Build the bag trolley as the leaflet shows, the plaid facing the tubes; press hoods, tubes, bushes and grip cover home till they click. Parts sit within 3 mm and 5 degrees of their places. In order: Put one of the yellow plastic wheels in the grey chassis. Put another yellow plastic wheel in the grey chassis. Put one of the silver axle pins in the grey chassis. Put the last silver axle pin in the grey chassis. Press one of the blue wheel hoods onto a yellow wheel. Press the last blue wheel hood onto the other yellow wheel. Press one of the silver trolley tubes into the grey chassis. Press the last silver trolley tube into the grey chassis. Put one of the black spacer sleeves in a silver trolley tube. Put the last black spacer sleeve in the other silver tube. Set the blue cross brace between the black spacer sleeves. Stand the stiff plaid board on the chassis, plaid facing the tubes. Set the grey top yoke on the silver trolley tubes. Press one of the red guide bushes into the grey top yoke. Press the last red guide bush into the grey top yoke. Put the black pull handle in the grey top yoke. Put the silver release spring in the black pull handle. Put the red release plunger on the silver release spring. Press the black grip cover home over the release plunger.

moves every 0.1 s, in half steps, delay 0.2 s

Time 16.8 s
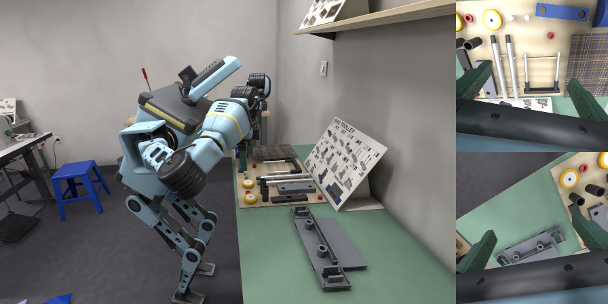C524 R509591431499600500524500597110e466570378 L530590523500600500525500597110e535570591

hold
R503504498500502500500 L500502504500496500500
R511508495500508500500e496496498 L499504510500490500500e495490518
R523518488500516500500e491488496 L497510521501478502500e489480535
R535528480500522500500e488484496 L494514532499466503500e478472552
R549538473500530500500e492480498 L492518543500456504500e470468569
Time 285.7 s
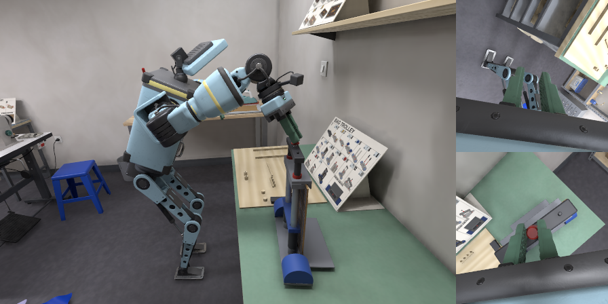C524 R542562401543587475450500413017e450551419 L481619676520582447529443423023e397549702

hold
hold
R500500500
hold
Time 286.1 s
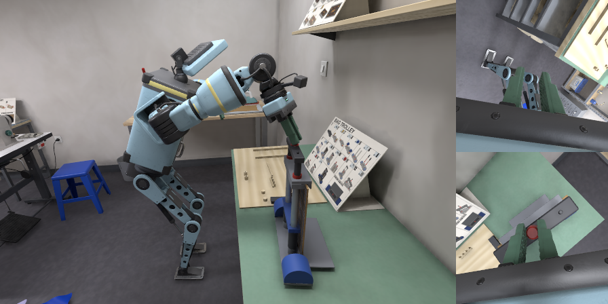C524 R542563401540588476450500413017e452549420 L481619676520582447529443423023e397549702

R500500500500500500514
hold
hold
hold
hold
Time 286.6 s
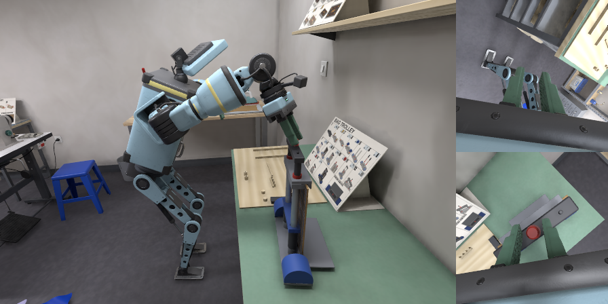C524 R542563401540588476450500413031e452549420 L481619676520582447529443423023e397549702

hold
R494488502
R487478509
R475482521500498500500
R467496533501494502500
R460520552500488504500
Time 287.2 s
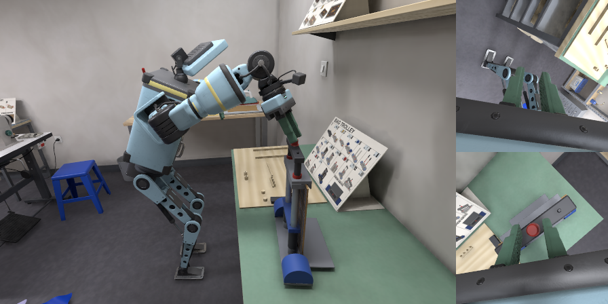C524 R541561402541588476450500413031e451548420 L481619676520582447529443423023e397549702

R458544567500484504517
R466568574502482506500
R480584577502480506500
R498596575503480505500
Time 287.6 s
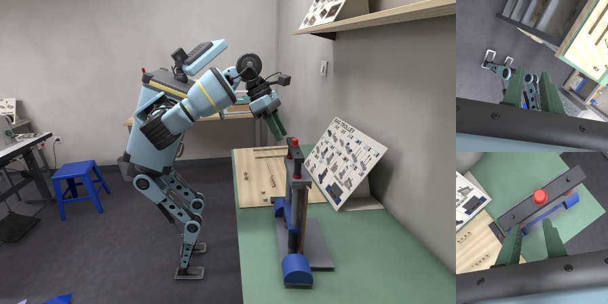C524 R533565413541589480457499410033e444553417 L481619676520582447529443423023e397549702

R510600572504480507500
R520600565504480507500
R528602563502482506500
R535602558502484503500e535502506
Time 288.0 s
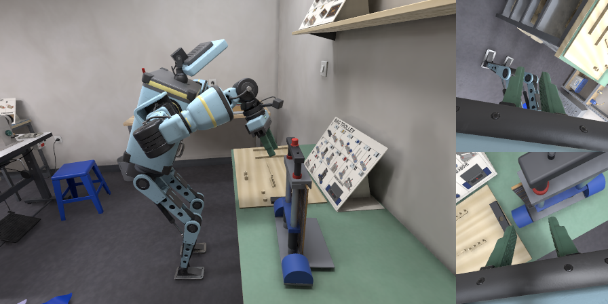C524 R531584429539591487471499404048e440558416 L481619676520582447529443423023e397549702

R538604556502484503500e540500507
R541602552502486503500e549502514
R541604550502486503500e560506519
R543604546501488502500
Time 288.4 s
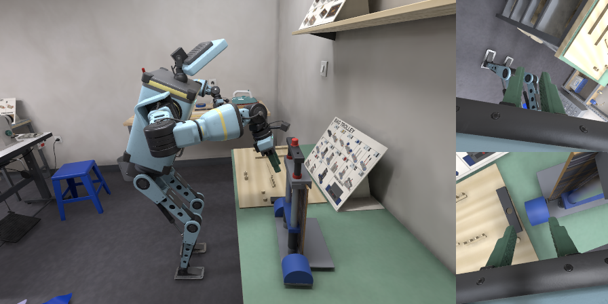C524 R538607442537593493484499401048e447559417 L481619676520582447529443423023e397549702

R541600542501490502500
R537590536501490502500
R532574527500492500500
R522552519500494500500
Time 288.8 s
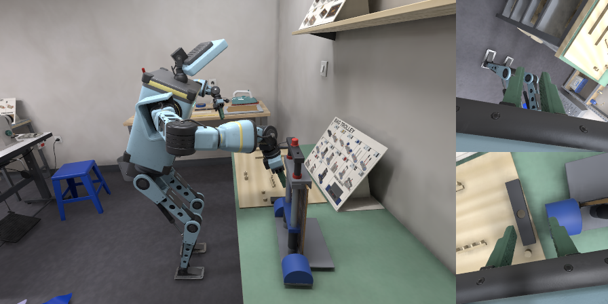C524 R547630452535594497493500400048e460561422 L481619676520582447529443423023e397549702

R514530510
R508514505
hold
hold
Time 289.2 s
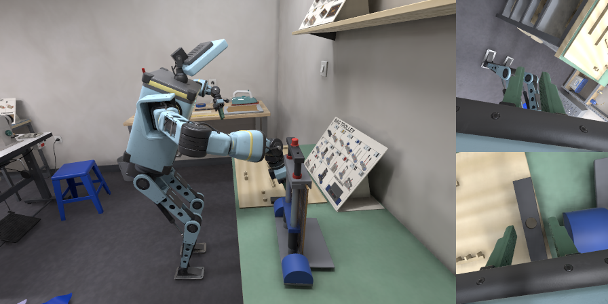C524 R552642457534594499497500400048e468565426 L481619676520582447529443423023e397549702

hold
R500510500
R501522502
R504538502
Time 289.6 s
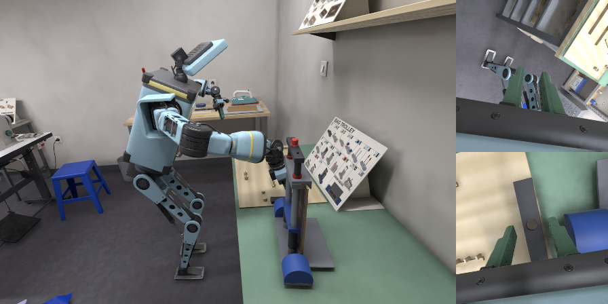C524 R552642457534594499497500400048e468565426 L481619676520582447529443423023e397549702

R507544503498500501500e520508513
R506540501
R506524501
R500514500
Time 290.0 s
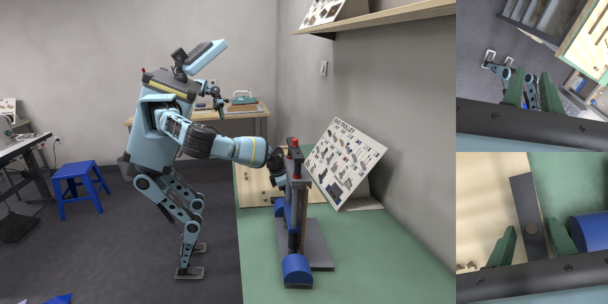C524 R553651457534594499497499400048e471567428 L481619676520582447529443423023e397549702

hold
hold
R500500500500500500460
R500500500500500500460
R500500500500500500460
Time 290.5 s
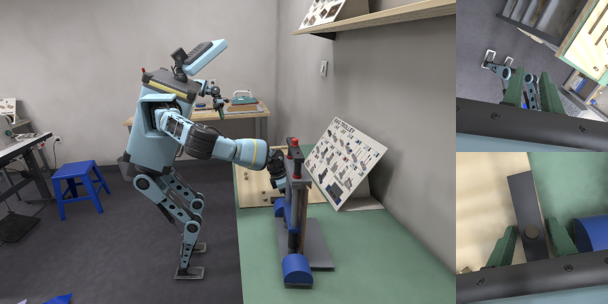C524 R553653457534594498497499400048e472568429 L481619676520582447529443423023e397549702

hold
hold
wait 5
R502486499
R503470498500504500500
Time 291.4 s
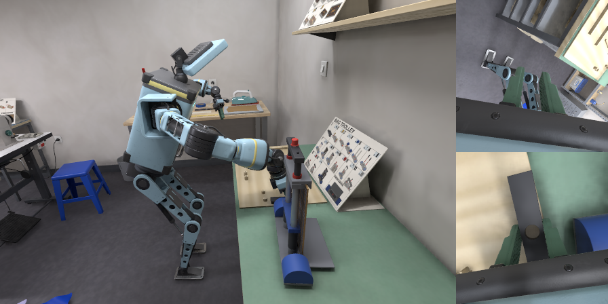C524 R553653457534594498497499400031e472568429 L481619676520582447529443423023e397549702

R512452490500512500500
R520436480500520500500
R527420471502530499500
R532410465502536499500
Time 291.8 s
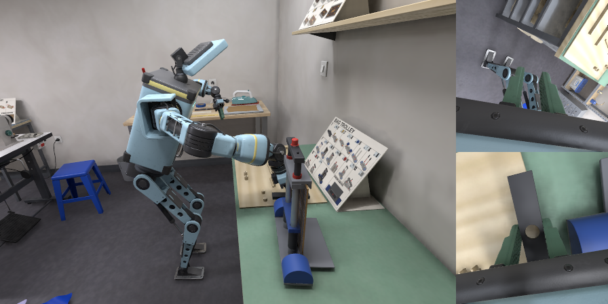C524 R555645456534594496491499400031e472566428 L481619676520582447529443423023e397549702

R532406461500538500500e516466511
R529406460498540501500e519462514
R524408459500542500500e516466514
R520406457500546500500e518464517
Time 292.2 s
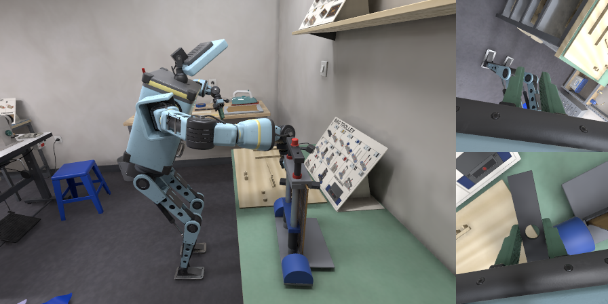C524 R562626448532594488465500406031e473560429 L481619676520582447529443423023e397549702

R514410455500546500500 Le498506501
R510414456500546500500
R504412455500546500500
R497412454500548500500
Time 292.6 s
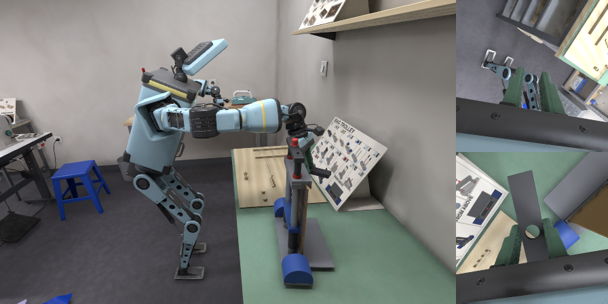C524 R566606438526594478435500424031e477553432 L481619676520582447529443423023e397550702

R490416454500548500500
R487416454500548500500
R480418454498546501500
R474418455498546501500e508460523
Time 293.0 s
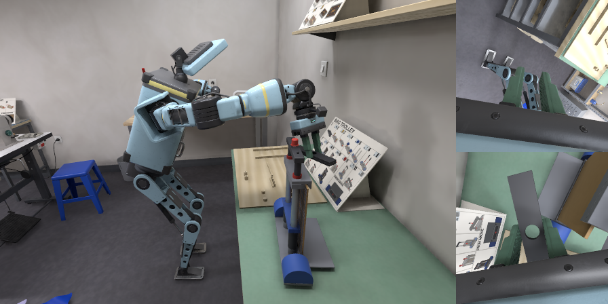C524 R565587428516594471412500452031e480546436 L481619676520582447529443423023e397550702

R467418455500546500500e507460522
R463420457500544500500e508462523
R465430463500540500500
R470442472498532501500
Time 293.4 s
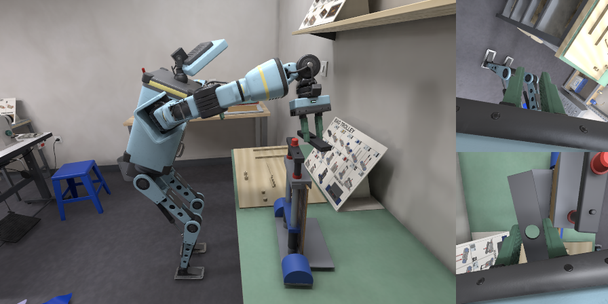C524 R559569418505594467401500486031e482538441 L481619676520582447529443423023e397550702

R478458481498522501500
R487474487500512500500
R493488493500506500500
hold
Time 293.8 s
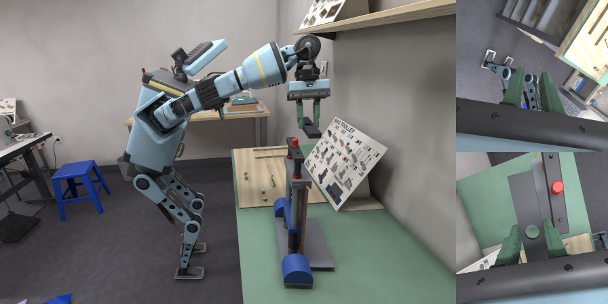C524 R553558412498594466400500507031e484532446 L481619676520582447529443423023e397550702

hold
hold
hold
R491502489
R478502476498500501500
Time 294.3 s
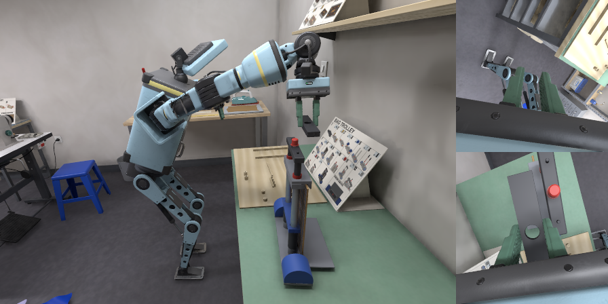C524 R552557412497594466400500509031e484531447 L481619676520582447529443423023e397550702

R460502459
R450502451
R456502457501500502500
R471504469499500503500
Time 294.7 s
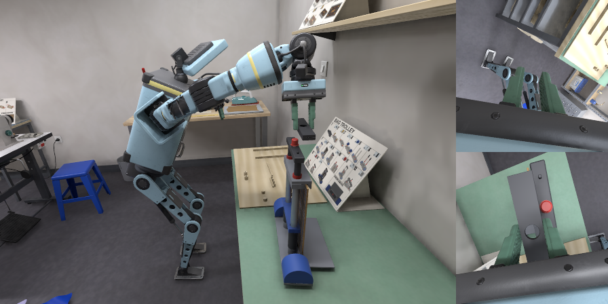C524 R546557405497594465400500509031e479532442 L481619676520582447529443423023e397550702

R487512487
R495520496
R500526500
R502528499
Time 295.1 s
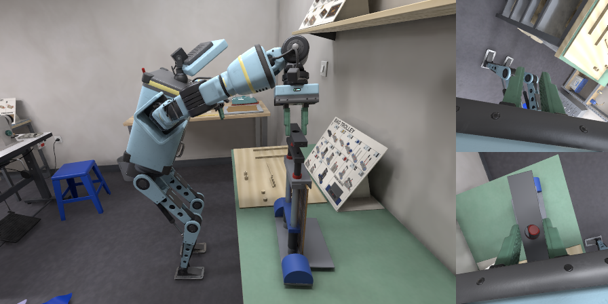C524 R541559400496594465400499509031e473534435 L481619676520582447529443423023e397550702

R500524500
R500516500
R500506500
hold
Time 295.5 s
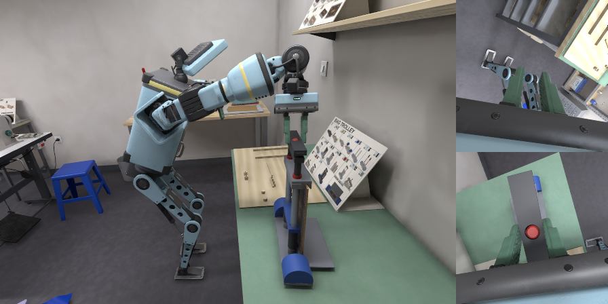C524 R541564400496594465400499509031e472537433 L481619676520582447529443423023e397550702

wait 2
R500502500
R501502502
hold
R499500503
R498500501e494494499
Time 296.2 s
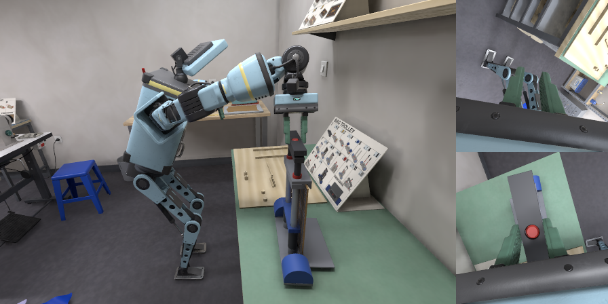C524 R541564400496594465400499509031e472538433 L481619676520582447529443423023e397550702

R496500498
hold
R498500497
R500500496
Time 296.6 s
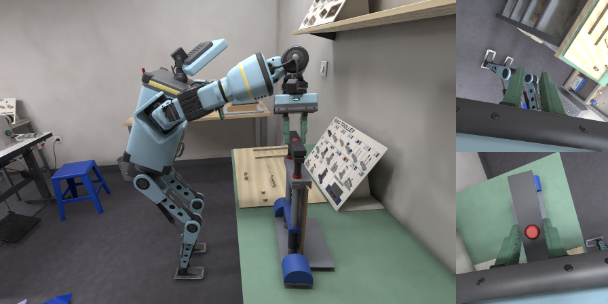C524 R540565400496594465400499509031e471537433 L481619676520582447529443423023e397550702

R501500494
hold
R504502495
R505502497
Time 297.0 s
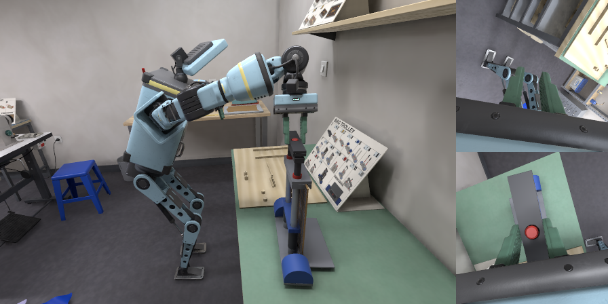C524 R540565400496594466400499508031e471537433 L481619676520582447529443423023e397550702

R503502498
R502500499
R500500500
R501502502
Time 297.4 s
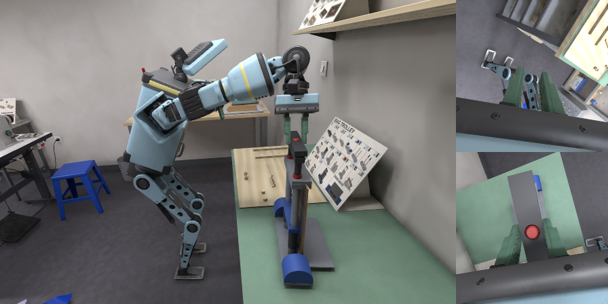C524 R541565400496594466400498509031e472537433 L481619676520582447529443423023e397550702

R499502503
R497500502
R497500499
R498500497
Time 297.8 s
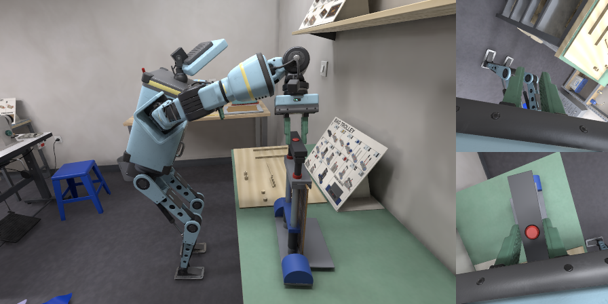C524 R541565400496594465400498509031e472537433 L481619676520582447529443423023e397550702

hold
hold
hold
R502508499
R502512499
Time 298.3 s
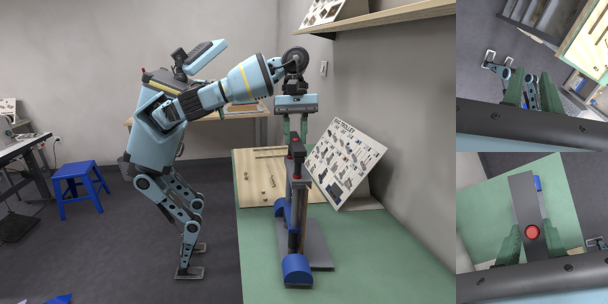C524 R541565400496594465400499509031e471537433 L481619676520582447529443423023e397550702

R499510498
hold
hold
R502502496
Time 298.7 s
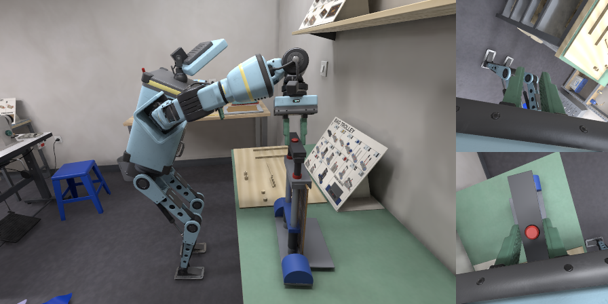C524 R540566400496594465400498509031e471538432 L481619676520582447529443423023e397550702

R502496496
R501494497
hold
hold
hold
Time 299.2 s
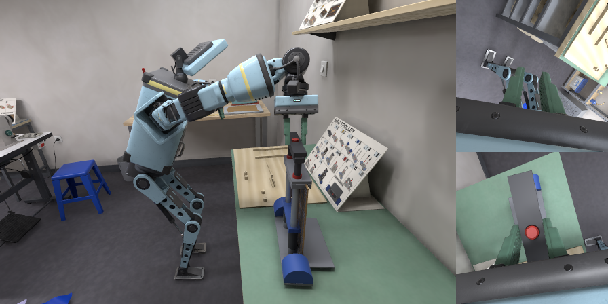C524 R541565400495594466400498509031e472537433 L481619676520582447529443423023e397550702

R502502499
R501506497497500499514
R501506497
hold
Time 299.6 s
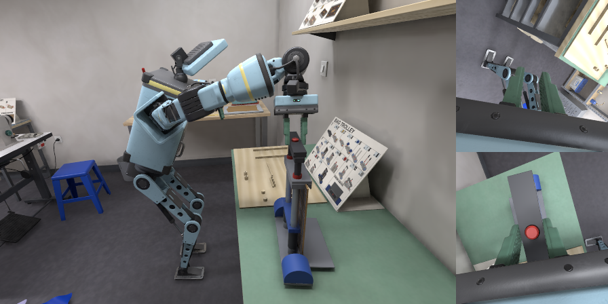C524 R541566400495594466400498509031e471537433 L481619676520582447529443423023e397550702

hold
hold
hold
R500488500
R497474499
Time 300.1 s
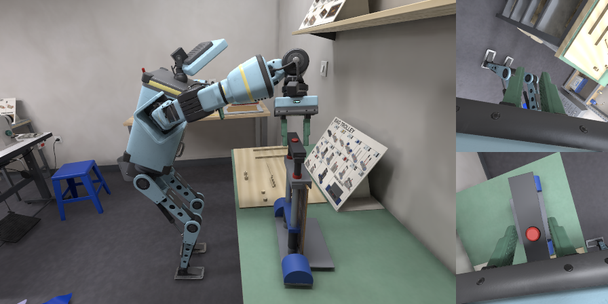C524 R541566400496594465400499509045e471538432 L481619676520582447529443423023e397550702

R488466496
R471468488
R446482475
R427494464
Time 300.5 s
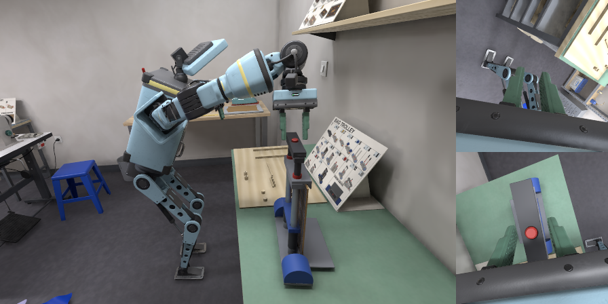C524 R539560399496594465400499509045e471536433 L481619676520582447529443423023e397550702

R421500462e430518457
R427502468
R447502477
R466500484
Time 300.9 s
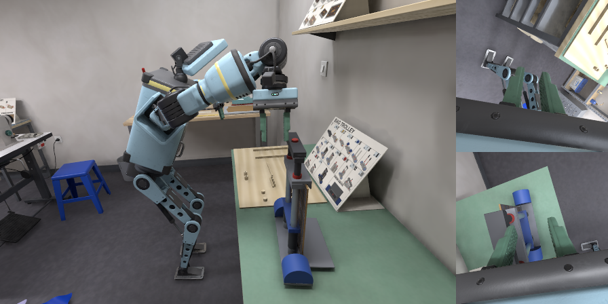C524 R523559392496594465400499509045e459538425 L481619676520582447529443423023e397550702

R486500492
hold
hold
hold
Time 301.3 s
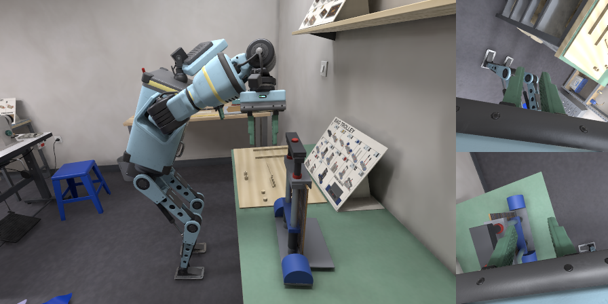C524 R517559389496594465400499509045e452542421 L481619676520582447529443423023e397550702

hold
hold
hold
hold
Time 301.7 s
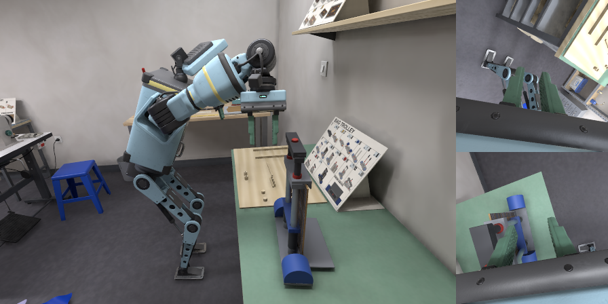C524 R517559389496594465400499509045e452542421 L481619676520582447529443423023e397550702

hold
hold
hold
hold
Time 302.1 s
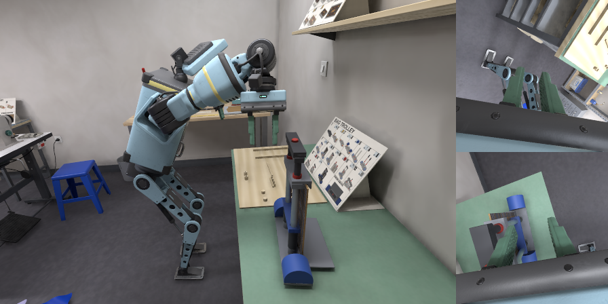C524 R517559389496594465400499509045e452542421 L481619676520582447529443423023e397550702

done
